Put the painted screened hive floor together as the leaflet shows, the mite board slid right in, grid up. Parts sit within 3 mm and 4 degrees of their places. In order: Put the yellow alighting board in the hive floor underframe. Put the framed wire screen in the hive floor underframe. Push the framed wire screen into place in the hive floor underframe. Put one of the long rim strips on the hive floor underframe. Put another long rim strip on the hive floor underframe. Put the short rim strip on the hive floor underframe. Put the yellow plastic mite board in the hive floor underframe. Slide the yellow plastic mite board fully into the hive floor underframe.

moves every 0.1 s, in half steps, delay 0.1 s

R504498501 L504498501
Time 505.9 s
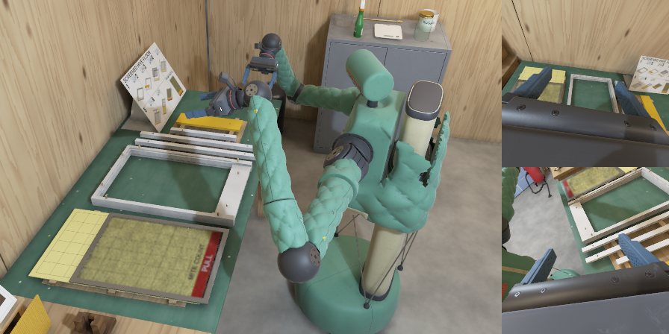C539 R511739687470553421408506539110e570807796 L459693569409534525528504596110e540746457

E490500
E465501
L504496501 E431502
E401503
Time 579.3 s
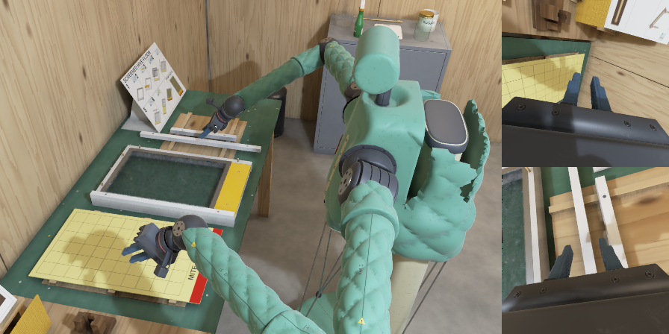C539 R452795678434574513520500598046e594718732 L425737452420558516443418511020e551696347

hold
hold
R500498498
hold
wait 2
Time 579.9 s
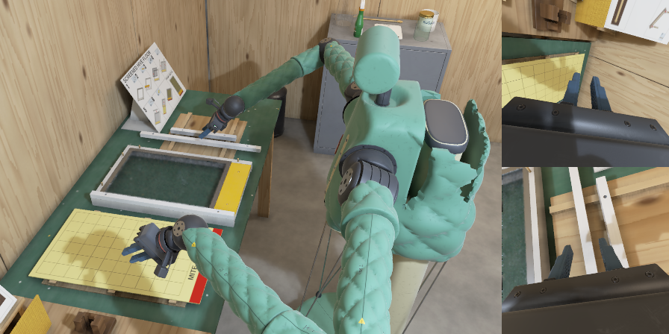C539 R452795678434574513520500598046e593718732 L425737452420558516443418511020e551696347

R500502500
R496510501
R492520502
R488528501
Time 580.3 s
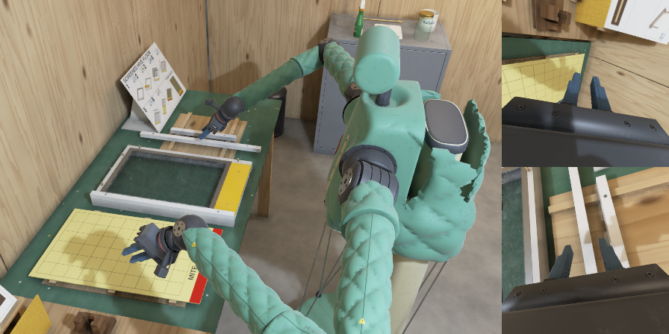C539 R451796678434574513520500598046e593719732 L425737452420558516443418511020e551696347

R486534501
R486532503
R490522502
R494514501
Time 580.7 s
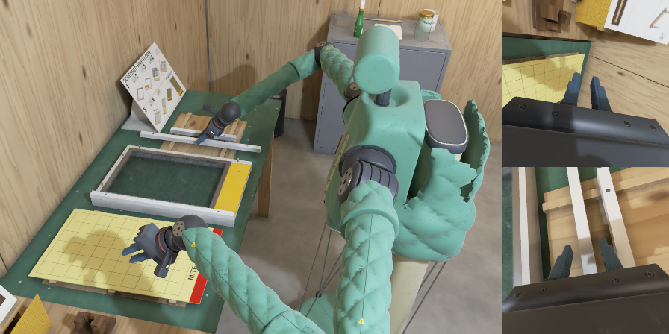C539 R448803679434574513520500598046e589722731 L425738452420558516443418511020e551696347

hold
hold
R502496500500500500464
R502498500
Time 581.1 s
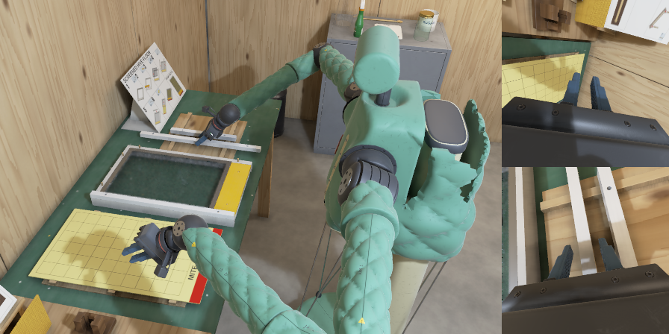C539 R447805679434574513520500598046e588723730 L425737452420558516444418511020e551695347

hold
hold
hold
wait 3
R502484500
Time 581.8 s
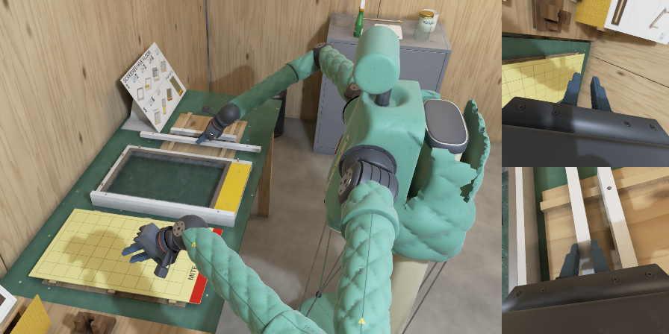C539 R447805679434574513520500598021e588723730 L425737452420558516443418511020e551695347

R502468500
R501446496e497480503
R499432488
R489434464
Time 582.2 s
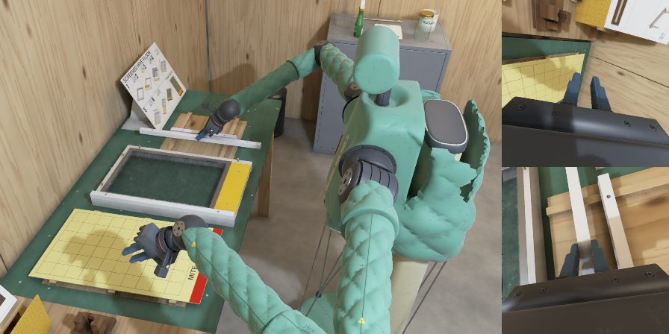C539 R447797678434574513520500598021e589721731 L425737452420558516443418511020e551695347

R480456437
R469474415
R467492407e414526478
R470508415e420530477
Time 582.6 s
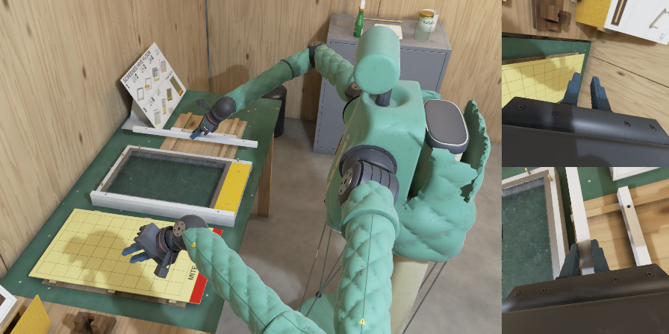C539 R442790664434574513520500598021e581722729 L425738452420558516443418511020e551696347

R479514433e435530477
R489518455e454526483
R494514475e468516487
R500510490
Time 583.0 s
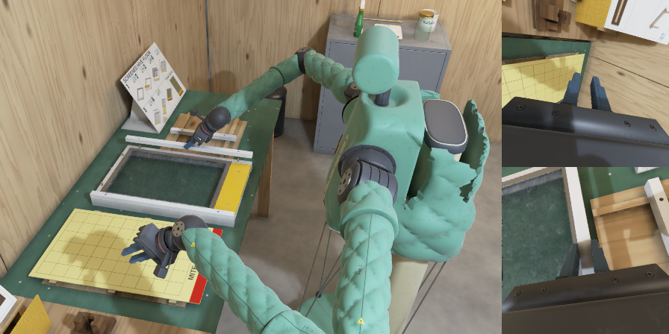C539 R438793652434574513520500598021e569727726 L425738452420558516443418511020e551695347

hold
R502498501
hold
hold
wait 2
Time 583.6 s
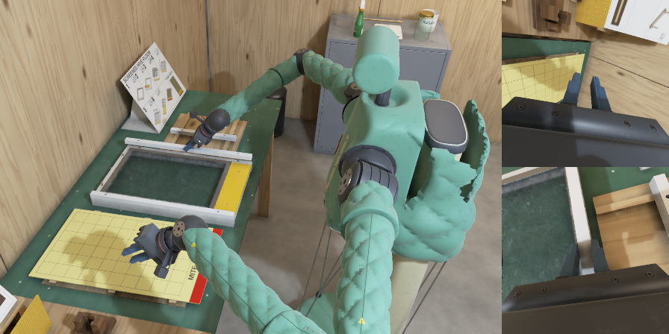C539 R437794651434574513520500598021e567728725 L425738452420558516443418511020e551695347

hold
R505498503
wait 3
R502498500
R500502500
R500506500
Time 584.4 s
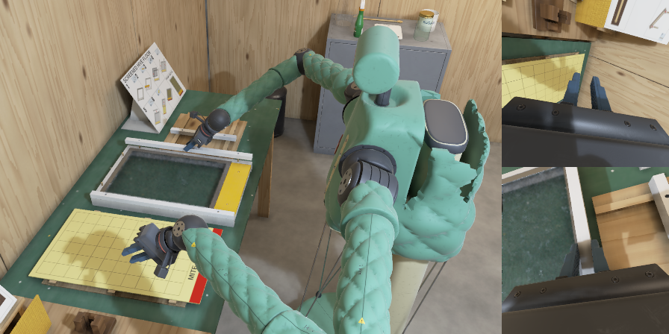C539 R438794651434574513520500598021e567728725 L425738452420558516443418511020e551695347

R502506500
R502506500
R502508501
R502508501
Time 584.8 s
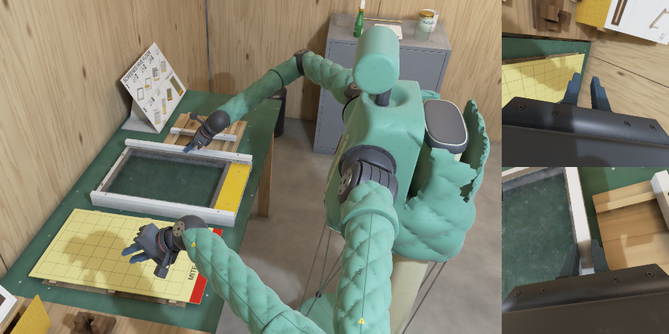C539 R437796651434574513520500598021e567729725 L425738452420558516443418511020e551695347

R502508501
R502506501
R502506501
R502508500
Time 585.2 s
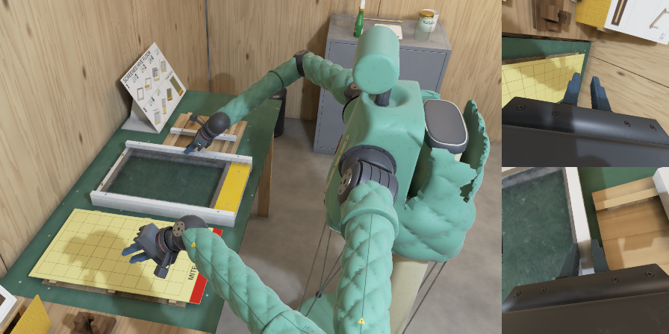C539 R437798651434574513520500598021e567729724 L425738452420558516443418511020e551695347

R502508500
R502506501
hold
hold
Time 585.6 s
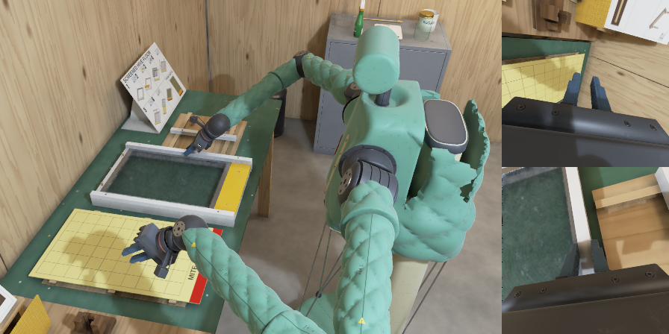C539 R437800651434574513520500598021e567730724 L425737452420558516443418511020e551695347

R502500501500500500519
R502498501
hold
hold
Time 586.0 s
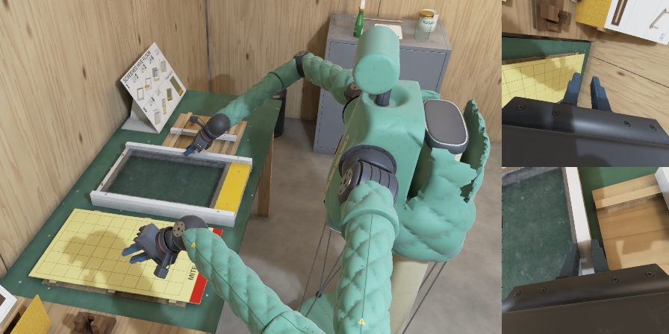C539 R437800651434574513520500598021e567730724 L425738452420558516443418511020e551695347

hold
hold
hold
R502484501
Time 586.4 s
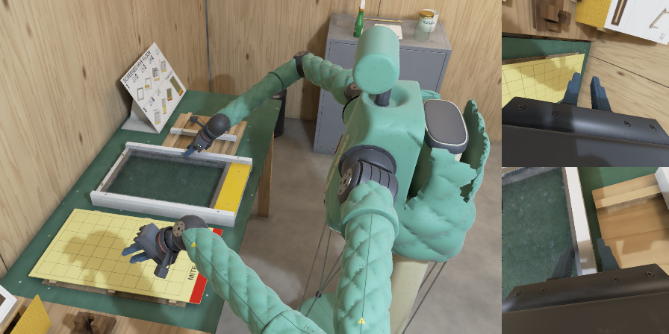C539 R437800651434574513520500598040e567730724 L425738452420558516443418511020e551695347

R503470505
R509456518e510478508
R517450537e526468514
R531458566e555464521
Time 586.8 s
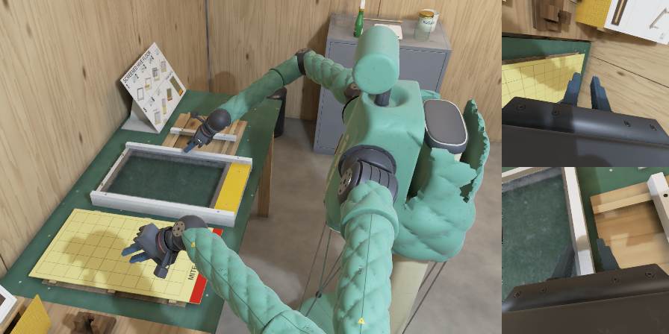C539 R438793653434574513520500598040e568728725 L425738452420558516443418511020e551695347

R540476587500500500503e572466523
R547482604
R547486606500500500506
R546494600
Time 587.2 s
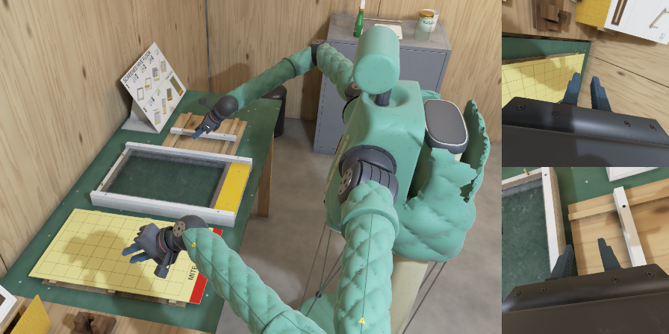C539 R447788671434574514520500598046e584720730 L425737452420558516444418511020e551695347

R539502589
R533516574
R524528556
R517528535
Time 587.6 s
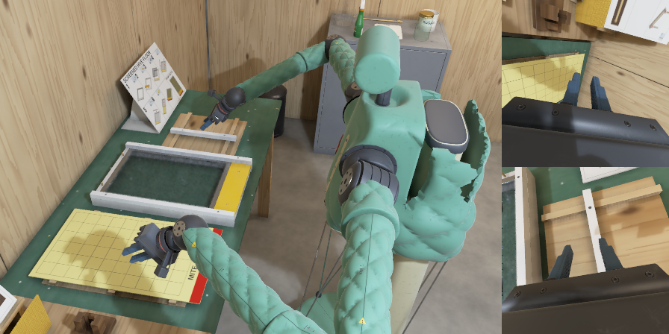C539 R454791689434574513520500598046e599715733 L425737452420558516444418511020e551696347

R512518522
R506506509
R505500503
hold
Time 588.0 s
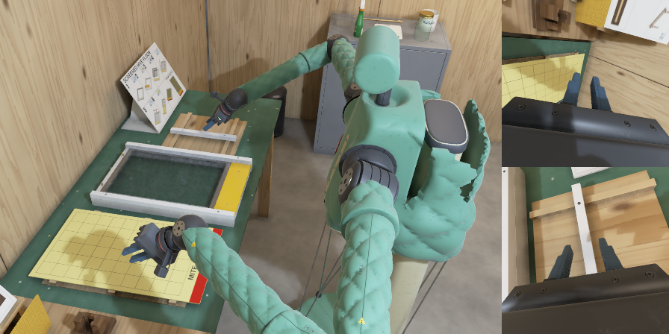C539 R455794693434574513520500598046e603715733 L425737452420558516443418511020e551696347

hold
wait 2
R500498498
R499498496
hold
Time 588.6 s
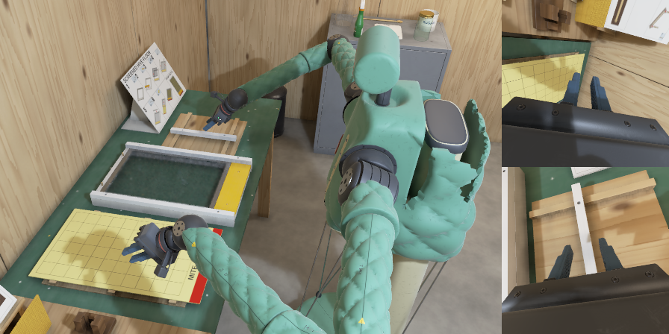C539 R456794693434574513520500598046e603715733 L425737452420558516443418511020e551696347

hold
hold
R500502500
R496510501
R490520502
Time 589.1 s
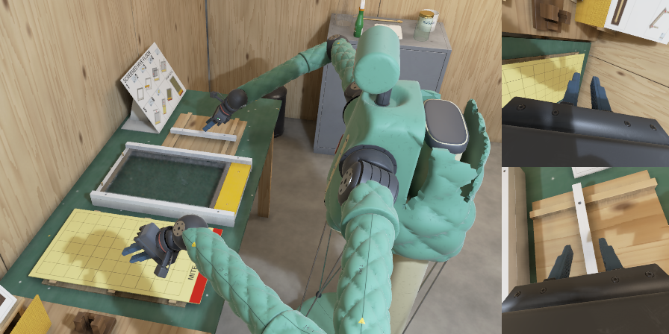C539 R455795693434574513520500598046e602715733 L425737452420558516444418511020e551696347

R486528503e470512497
R484532502e468512498
R484532502
R491526504
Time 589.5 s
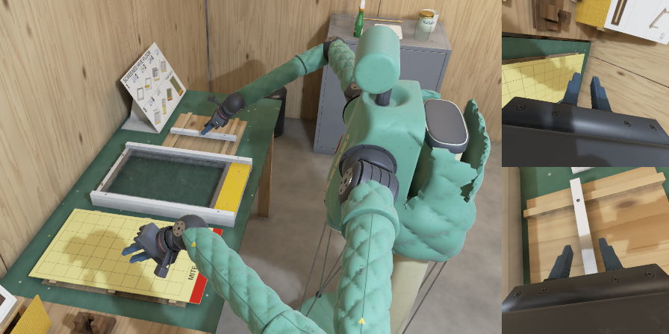C539 R452800693434574513520500598046e598717732 L425737452420558516443418511020e551696347

R494514501
hold
R500500500
R502498500500500502464
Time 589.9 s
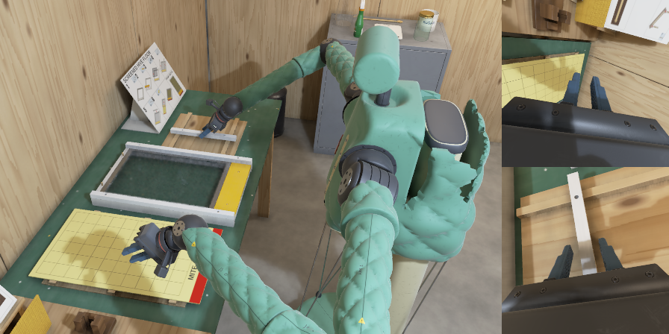C539 R450805694434574513520500598046e596719732 L425737452420558516444418511020e551695347

hold
hold
hold
hold
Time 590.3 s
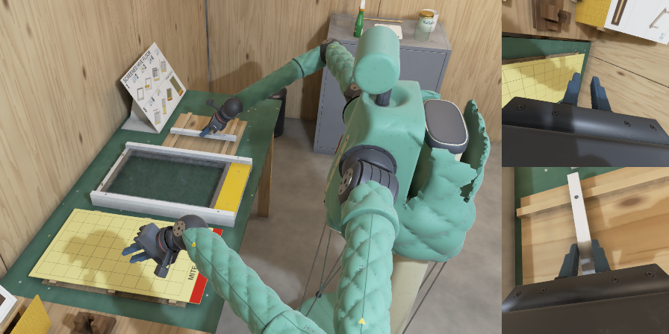C539 R450805693434574513520500598021e596719732 L425737452420558516443418511020e551696347

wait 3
R502484500
R502468500
R500444498500498500500
R494432493500496500500
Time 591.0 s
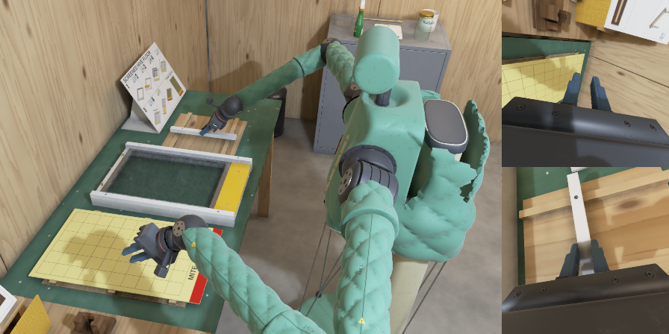C539 R450802694434573514520500598021e597718732 L425737452420558516443418511020e551696347

R478438479500488500500
R458454465500478500500
R442476450500468500500e441502494
R432488443500464500500
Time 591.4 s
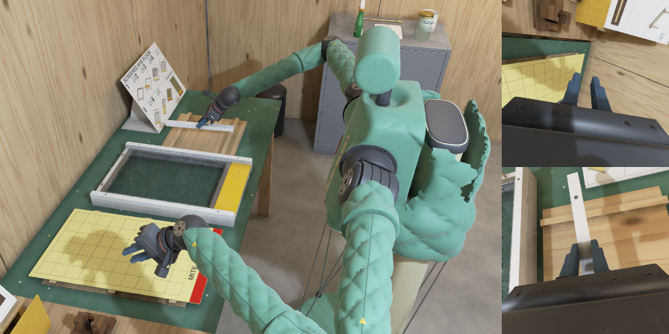C539 R446791690433574508511500599021e595716732 L425737452420558516444418511020e551696347

R430494441500462500500
R431496439498460500500
R431494439499460502500
R431494437500460502500
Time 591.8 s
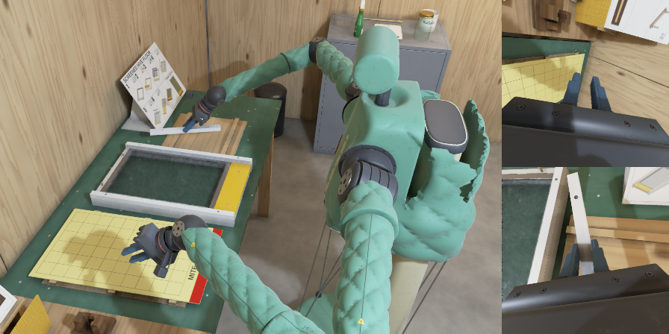C539 R431790678434574489484500599021e581717730 L425738452420558516443418511020e551696347

R431494437500460500500
R431496439500460500500e406508470
R431496439500460500500
R434494440500462502500
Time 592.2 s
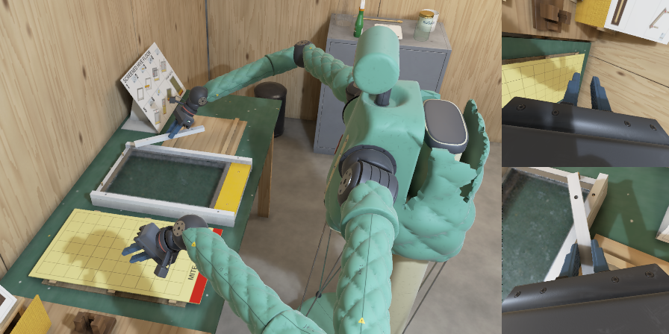C539 R415790664440574470456500590021e564719725 L425737452420558516443418511020e551695347

R434496440500460500500
R434494442500460500500
R434494440500460502500
R434494440500462502500
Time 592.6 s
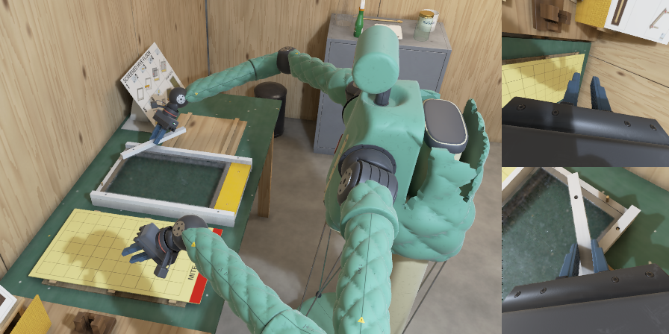C539 R401789652451574454432501573021e546724717 L425738452420558516443418511020e551694347

R434496442500462502500
R434494442500460500500
R436496442500460500500
R434494442500462502500
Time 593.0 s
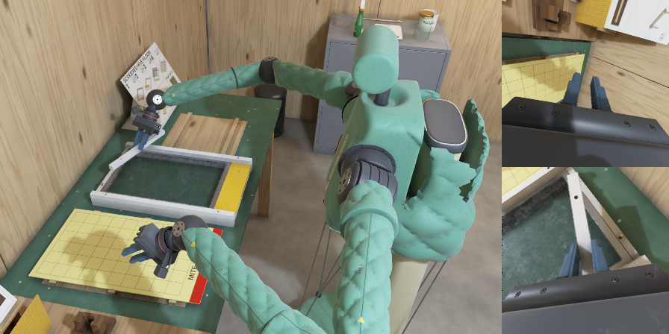C539 R386789639466574442414500551021e527730704 L425738452420558516443418511020e551694347

R437498448500464502500
R440500451500468500500
R447510453500478500500
R455518462500488502500
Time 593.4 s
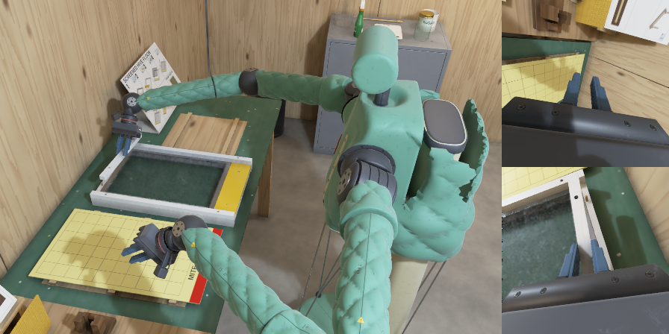C539 R372789627483573434403500526021e507733684 L425738452420558516443418511020e551694347

R471520474
R484514485
R495508495502500500500
hold
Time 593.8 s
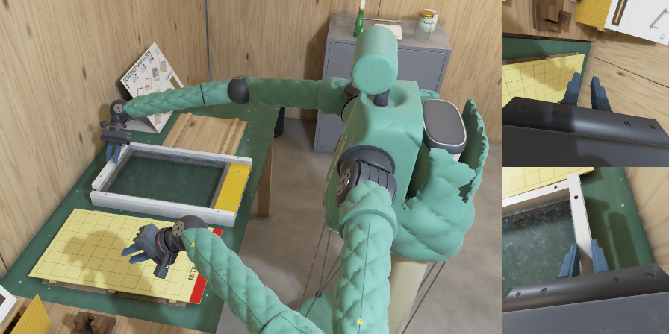C539 R365793621486573434402500520021e498735673 L425738452420558516443418511020e551694347

R502498501500500500500
hold
hold
R502496501
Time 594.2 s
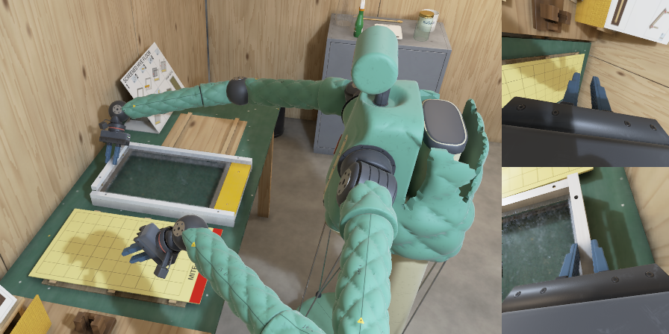C539 R364794621487574434402500520021e497735671 L425738452420558516443418511020e551694347

hold
hold
R505494503
R505494505
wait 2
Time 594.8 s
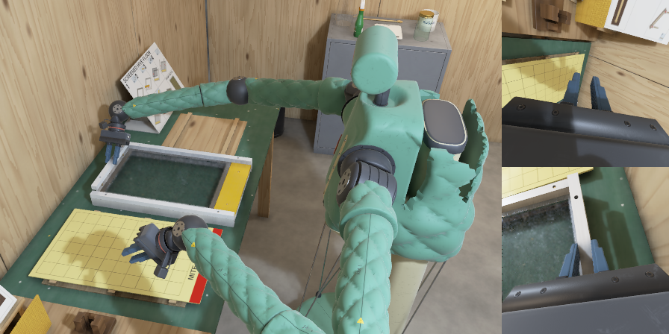C539 R365794621487574434402500520021e498735672 L425738452420558516443418511020e551694347

hold
R504498499
R504502499
R504506501
R504506501
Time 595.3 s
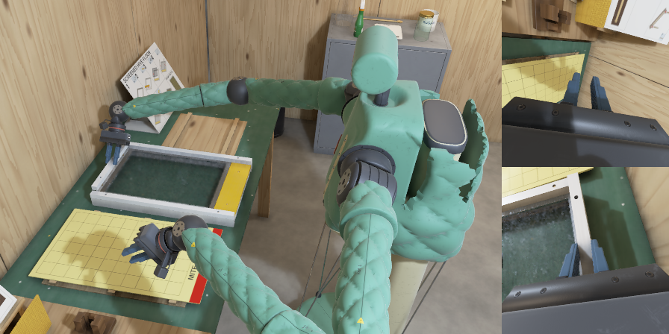C539 R365795621487574434402500520021e498735672 L425738452420558516443418511020e551694347

R502506501
R502506501
R502508501
R504510501
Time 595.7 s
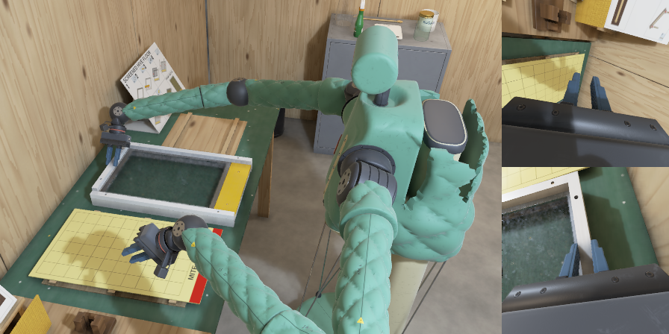C539 R365797621487573433402500520021e498736671 L425738452420558516443418511020e551694347

R502508501
R502506501
R504506501
R504508501
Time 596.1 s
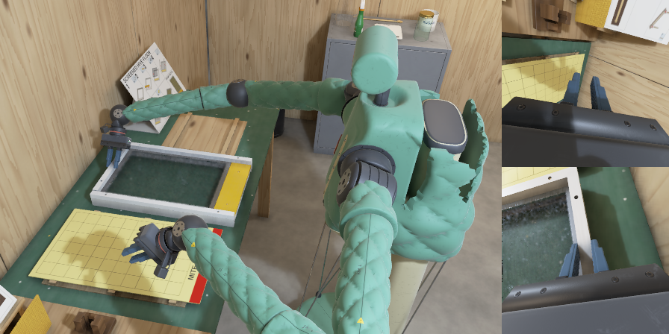C539 R365799621487574434402500520021e497737670 L425738452420558516443418511020e551694347

R502506501
hold
hold
hold
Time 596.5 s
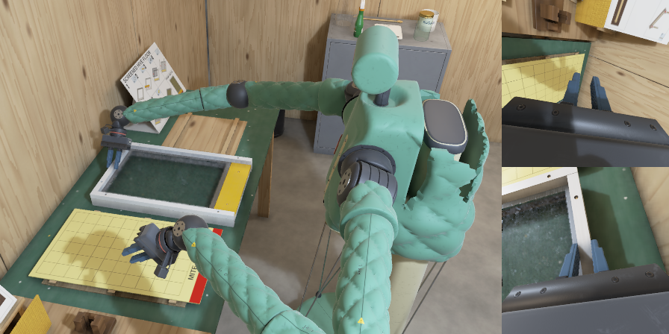C539 R365800621487573433402500520021e497738670 L425738452420558516443418511020e551694347

R502500501500500500519
R502498501
hold
R504496499
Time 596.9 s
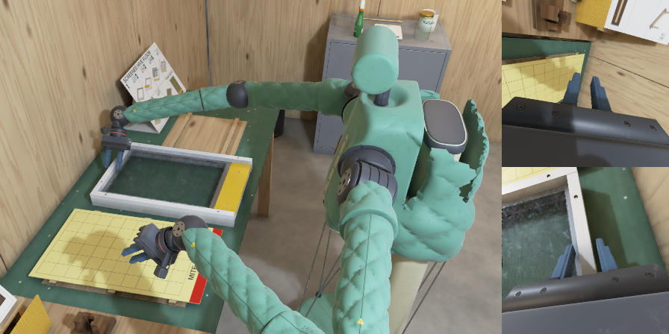C539 R365800621487573433402500520040e497738669 L425738452420558516443418511020e551694347

hold
hold
hold
hold
hold
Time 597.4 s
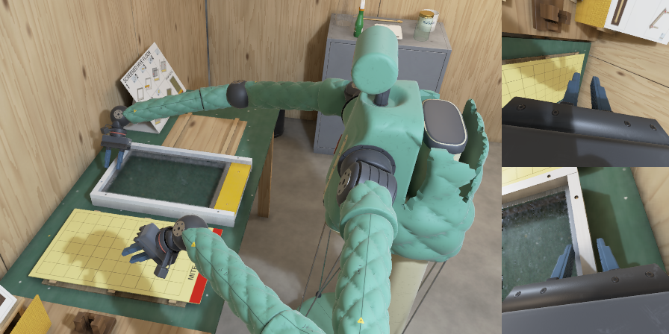C539 R365800621487573433402500520040e497738670 L425738452420558516443418511020e551694347

hold
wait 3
R502484500
R504468501
R509446504500502500500e495474505 L502498501
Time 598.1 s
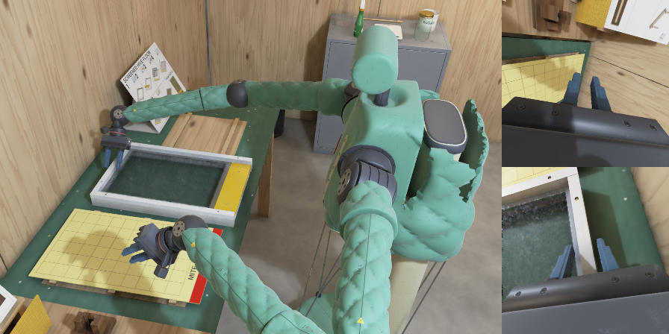C539 R365798621487573433402500520040e497737670 L425738452420558516443418511020e551694347

R517434510500506500500 L497500503
R534430522500516502500 L478510510
R556438533499526502505 L459520518
R568448543498532500500 L442532525
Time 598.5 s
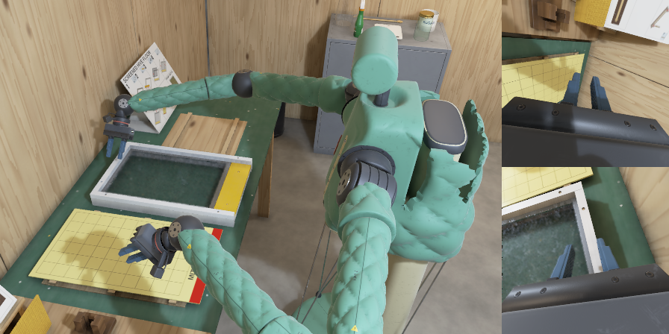C539 R370786624481574435404499528040e503731680 L421740453420558516443418511020e549701348

R575454543498532500509 L431538528
R580456546498534500500 L423542532500498502500
R582456550496536501505 L421542532
R585452551497538503500 L419542532
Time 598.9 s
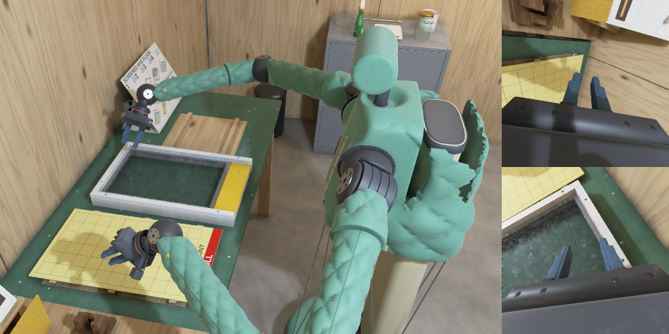C539 R385777632465573441414499551054e522725702 L406748459420558516443418511020e536732356

R587452551499538502505 L419542532
R587452551498538500500 L419542532499498504500
R584456549496536501505 L419542532
R585456551496536501500e585462543 L418544533
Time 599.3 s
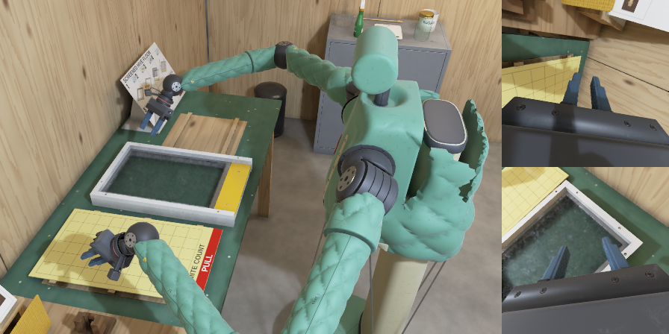C539 R403767643449572453431499573064e544716717 L388758466419557516444418511020e523751368

R583456551498536500505 L419542531
R585452553498538500500 L417544531
R587454550498538500505 L417542531500498502500
R584456547498536500500 L419542531
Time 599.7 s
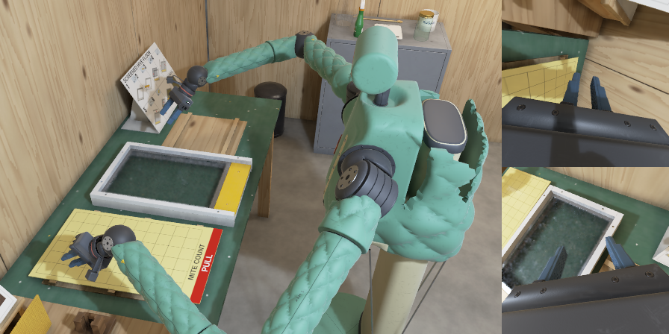C539 R420758654437570467454500589074e566709727 L370768473419557516444418511020e510763382

R580458546498534500506 L417542529
R565466537500528500500 L417544529
R543476522500518500500 L418542527501498504500
R521488511500510500500 L420540526
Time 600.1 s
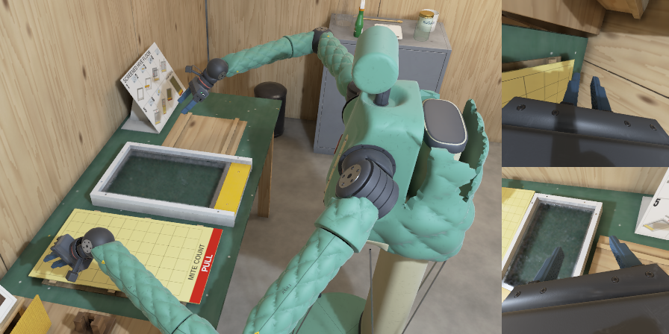C539 R435751663431570482475500597080e584706732 L353777480419556515445417510020e500770397

L426540525
R502496500 L441530519
L460518512
L482504500
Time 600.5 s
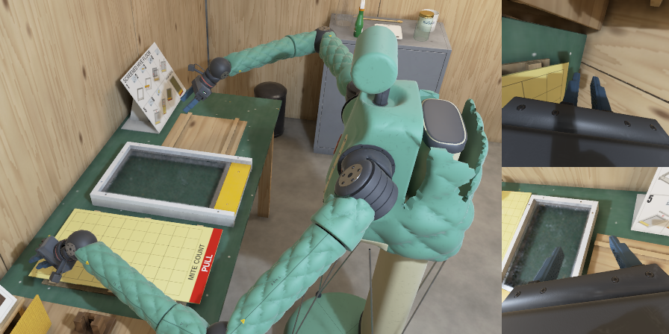C539 R436750664430570484477500597080e587705732 L338786485418555515445417510020e491773410

hold
hold
hold
hold
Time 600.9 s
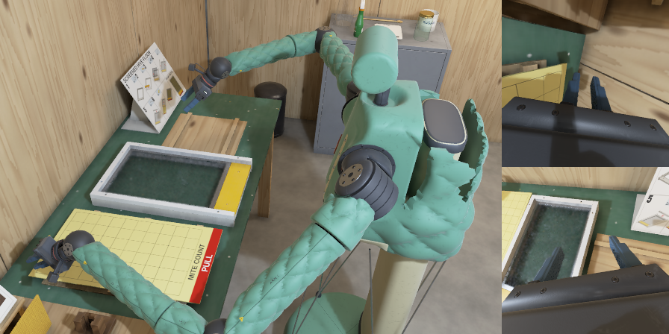C539 R437750664430570484477500597080e588705732 L337786486418555515446416510020e489773412

hold
R501498496 L500498498
R500498494
hold
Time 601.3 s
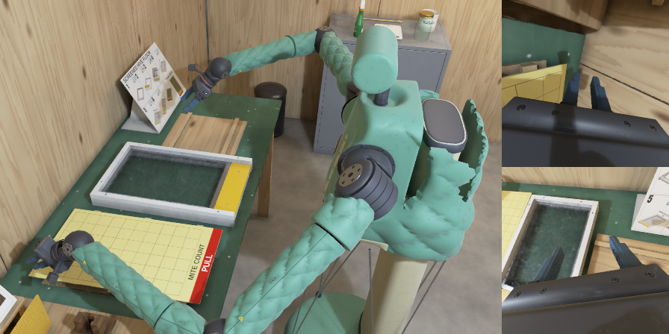C539 R436750664430570484477500597080e587705732 L336786486418555515446416510020e489773412

hold
R501496498
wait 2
B496499500
B489496500
B481494500
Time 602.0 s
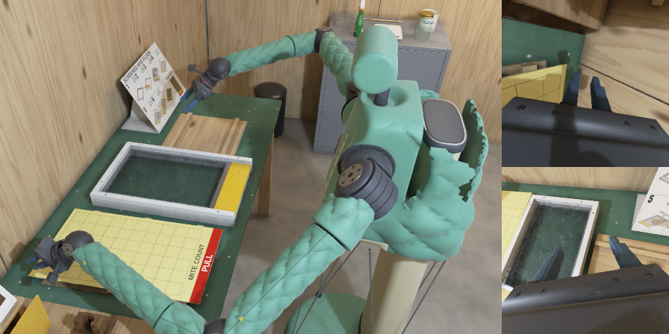C539 R436751664430570484477500597080e587705732 L337787486418555515446417510020e490773412

B474492500
B467490500
B460488500
B455486500
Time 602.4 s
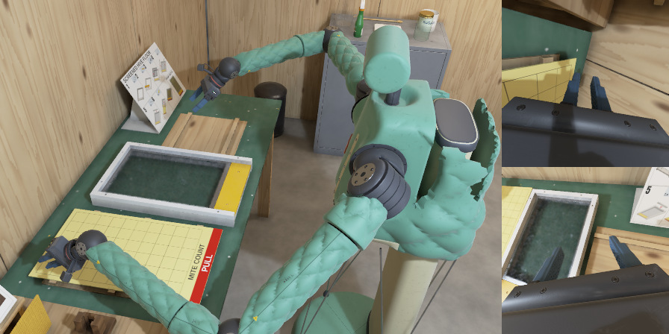C539 R447750665430570484477500597080e599705733 L348786487418555515446416510020e501773413

B449484499
B443482499
B439481500
B436480500
